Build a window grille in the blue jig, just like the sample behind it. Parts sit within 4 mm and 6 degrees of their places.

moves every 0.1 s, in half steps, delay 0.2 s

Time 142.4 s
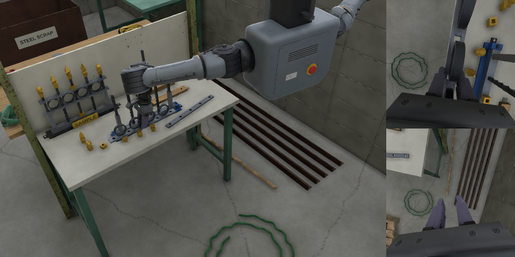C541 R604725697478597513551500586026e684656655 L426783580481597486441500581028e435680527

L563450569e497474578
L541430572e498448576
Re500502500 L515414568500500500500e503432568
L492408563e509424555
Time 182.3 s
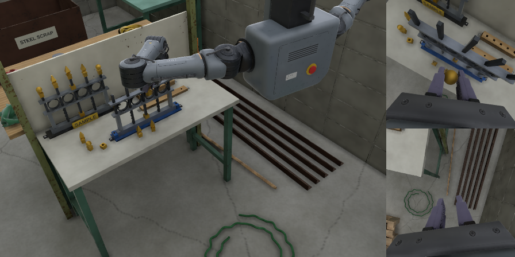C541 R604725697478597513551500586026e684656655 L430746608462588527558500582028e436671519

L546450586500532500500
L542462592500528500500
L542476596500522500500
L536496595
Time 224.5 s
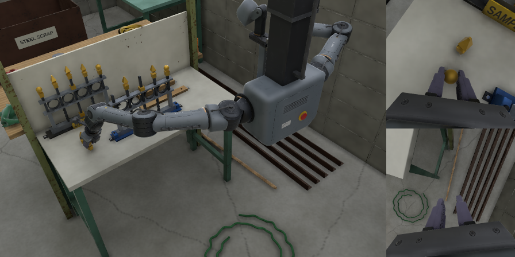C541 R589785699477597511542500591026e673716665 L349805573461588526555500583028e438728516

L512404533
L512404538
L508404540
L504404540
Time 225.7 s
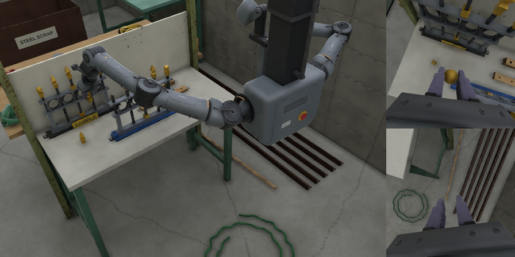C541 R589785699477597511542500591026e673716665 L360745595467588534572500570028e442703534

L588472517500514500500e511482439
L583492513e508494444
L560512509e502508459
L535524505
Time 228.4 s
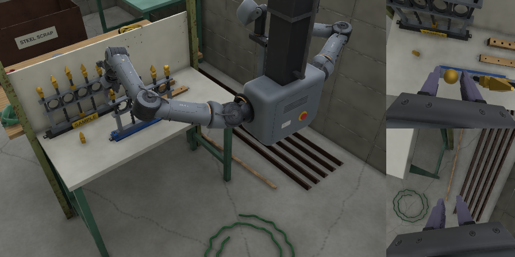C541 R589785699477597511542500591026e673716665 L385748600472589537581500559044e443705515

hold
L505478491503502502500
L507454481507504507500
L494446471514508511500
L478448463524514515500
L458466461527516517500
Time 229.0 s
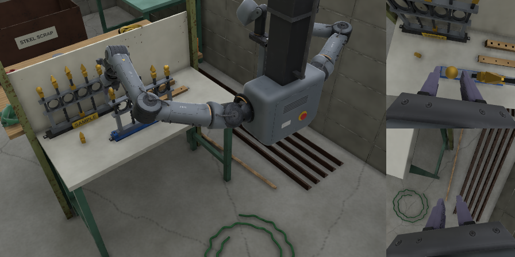C541 R589785699477597511542500591026e673716665 L386742597470586542582501557044e444705512

L447490460527514517500
L446522462523512512500
L450550463516508508500
L455574463509504505500
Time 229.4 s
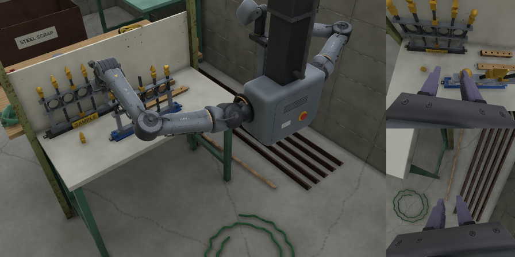C541 R589785699477597511542500591026e673716665 L376736589467572561588500548044e444716499

L458588465
L458592465
L458590465
L455590466
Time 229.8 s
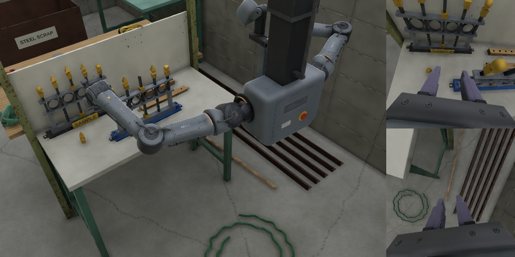C541 R589785699477597511542500591026e673716665 L366753581467567566589500545044e446727493

L452590468
L450590474
L449588483
L449588499
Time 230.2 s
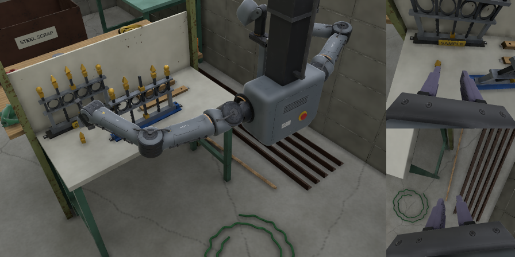C541 R589785699477597511542500591026e673716665 L356774573467567566589500545044e446731492

L451586512
L462570524e476516558
L476550528e486524550
L489526519
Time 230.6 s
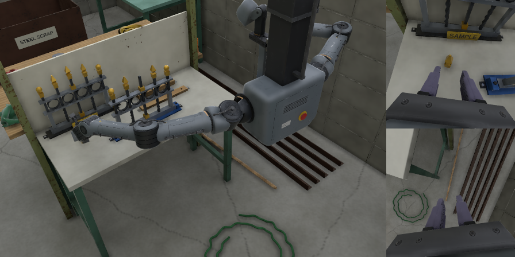C541 R589785699477597511542500591026e673716665 L345793574467568566589500545044e442730502

hold
L499500502
hold
L499502502
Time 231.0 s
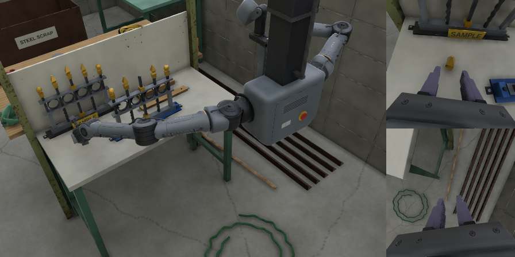C541 R589785699477597511542500591026e673716665 L343798577467567566589500545044e439733509

L494512513
L488522523
L484528530
L481530531
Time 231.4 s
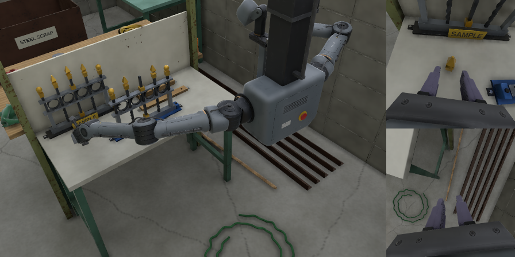C541 R589785699477597511542500591026e673716665 L342800579467567566589500545044e439733510

L483532532
L483532532
L486528527
L490520520
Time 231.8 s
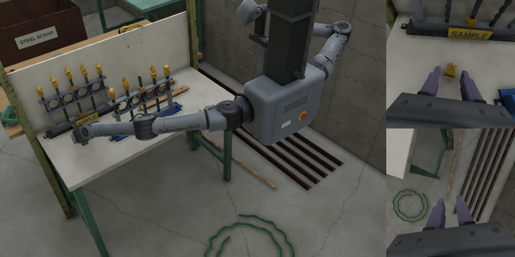C541 R589785699477597511542500591026e673716665 L337807586467567566589500545044e437740525

L494510510
hold
hold
L501500498500498500460
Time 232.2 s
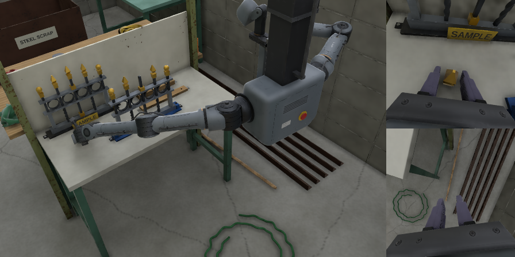C541 R589785699477597511542500591026e673716665 L336810589467567566589500545044e437744531

L500500500500500500460
L500500500500500500460
L500500500500500500461
hold
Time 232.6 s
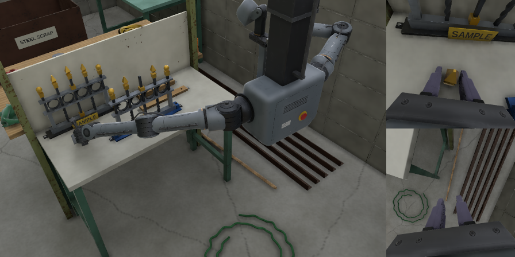C541 R589785699477597511542500591026e673716665 L336810589467567566589500545032e437744531

hold
hold
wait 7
L499474502
L501448503
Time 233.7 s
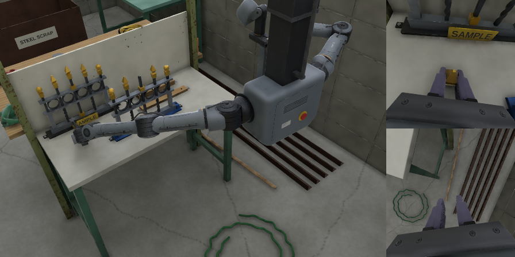C541 R589785699477597511542500591026e673716665 L336810589466567566589500545023e437744531

L505420503
L516404508
L527398514500498500500
L535398519500496500500
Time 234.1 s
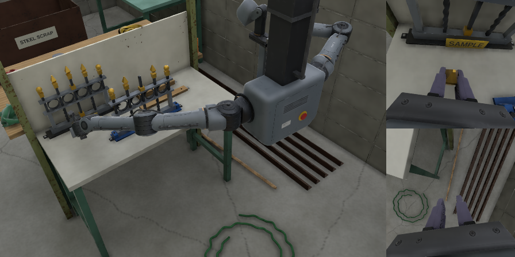C541 R589785699477597511542500591026e673716665 L337797590466567566589500546023e437736526

L542402523500496500500
L545402525500496500500
L547404526501496498500
L551406529501496498500
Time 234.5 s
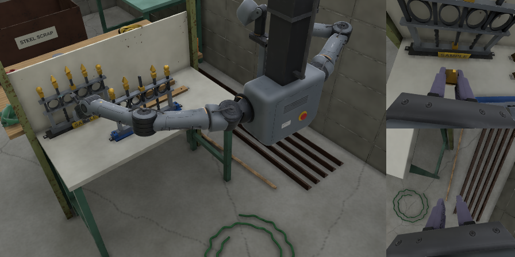C541 R589785699477597511542500591026e673716665 L346775594464567565588500548023e438725515

L554408531500496500500
L556410532500496500500e508474486
L558412531501496498500e509468494
L561414530501496498500
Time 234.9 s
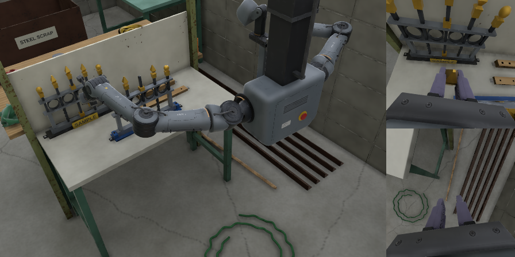C541 R589785699477597511542500591026e673716665 L357754600462567564586500551023e441720509

L562416529500496500500
L566418531500496500500
L571422534
L575428534500496500500
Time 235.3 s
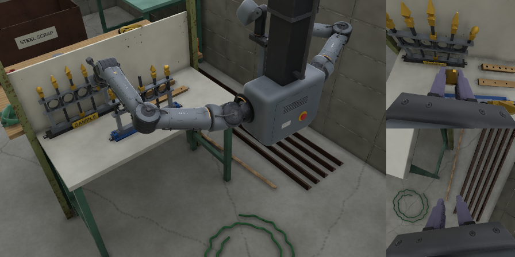C541 R589785699477597511542500591026e673717665 L371736606460567563584500554023e442714507

L582442534500496500500
L590456536500496500500
L595478540500496500500e505474510
L596500542e504478512
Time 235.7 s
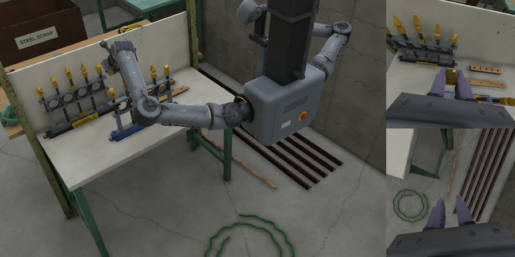C541 R589785699477597511542500591026e673717665 L389721613458567561582500557023e443707510

L593524540501498498500e501488514
L583542537499498497500
L559548527
L531546514
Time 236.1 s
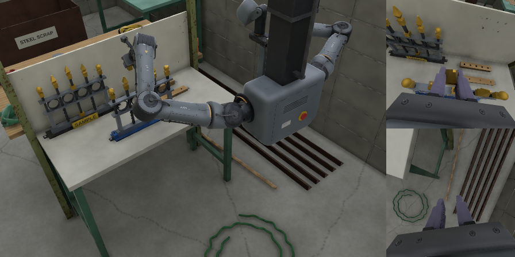C541 R589785699477597511542500591026e673716665 L410723622456567560581500559023e444703512

L511530505
hold
hold
hold
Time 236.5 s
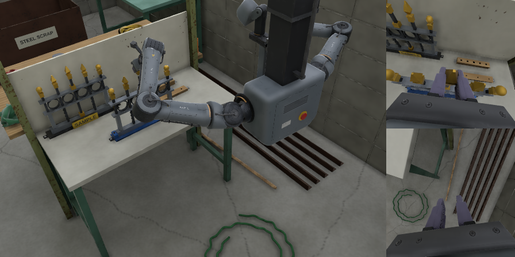C541 R589785699477597511542500591026e673716665 L417731625457567560581500559023e443705513

L500508500
L500516500
L500520500
L500518500
L498518499
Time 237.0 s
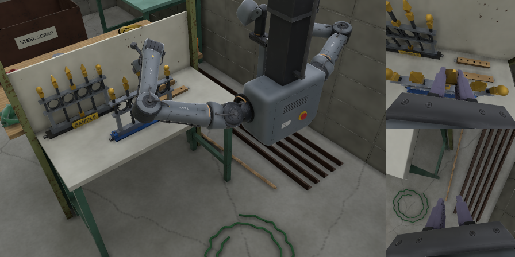C541 R589785699477597511542500591026e673716665 L417733625457567560581500559023e443706513

L498520499
L500520500
L500516500
L500508500
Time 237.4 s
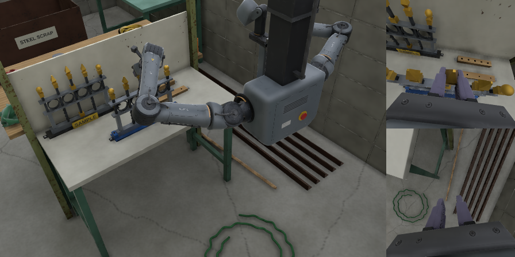C541 R589785699477597511542500591026e673716665 L416738625457567560581499559023e442708512

hold
hold
L500502500500500500515
hold
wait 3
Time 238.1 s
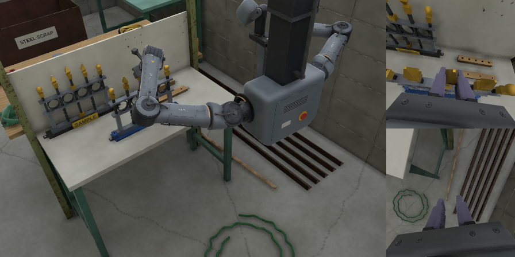C541 R589785699477597511542500591026e673716665 L417740625457567560581500559023e442709512

hold
hold
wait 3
L511498486
L523494470
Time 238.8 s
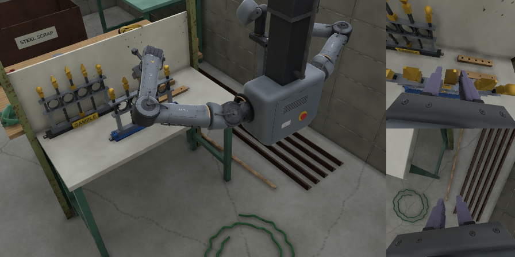C541 R589785699477597511542500591026e673716665 L417740625457567560581500559038e442709512

L527494463
L527496463
L531496465
L534498467e507504476
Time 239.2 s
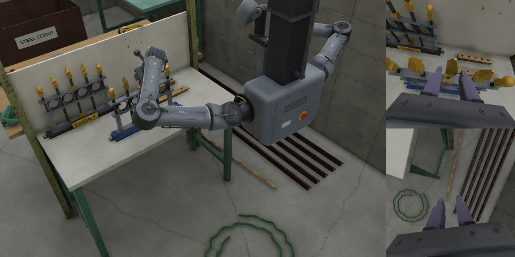C541 R589785699477597511542500591026e673716665 L420739619457567560581500559038e443711508

L546506474500502500500
L563516482500506500500
L573524488500508500500
L574526494498508499500
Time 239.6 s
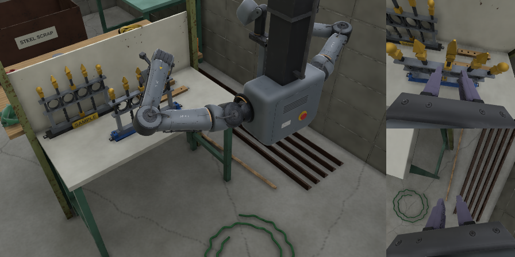C541 R589785699477597511542500591026e673716665 L429739612457567561581500558038e444713502

L563520496498506499500
L543514498500504500500
L520508498
hold
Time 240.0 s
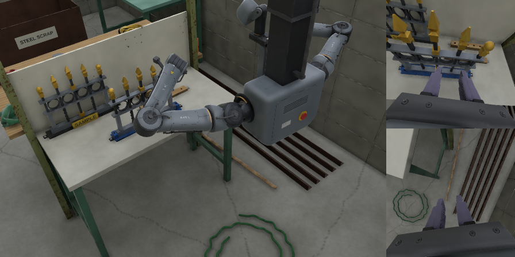C541 R589785699477597511542500591026e673716665 L444744610460567563584500554038e444713502

L500500500
hold
hold
hold
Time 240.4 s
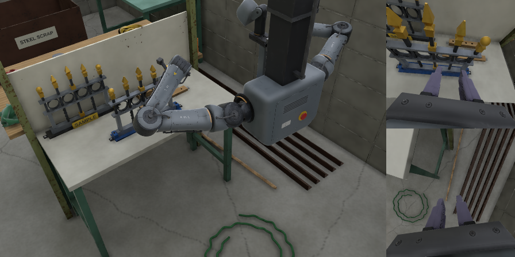C541 R589785699477597511542500591026e673716665 L447745610460567563585500553038e444713502

hold
hold
hold
hold
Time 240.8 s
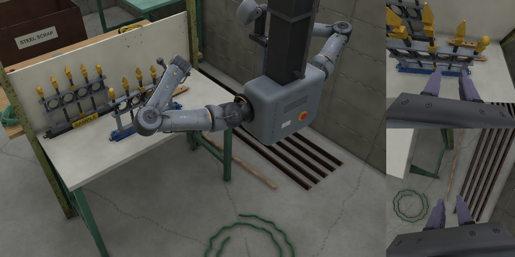C541 R589785699477597511542500591026e673716665 L447745610461567563585500553038e444713502

hold
hold
hold
hold
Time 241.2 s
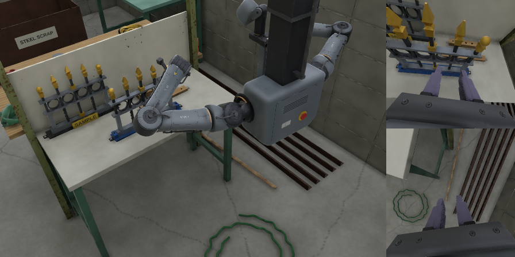C541 R589785699477597511542500591026e673716665 L447745610461567563585500553038e444713502

done
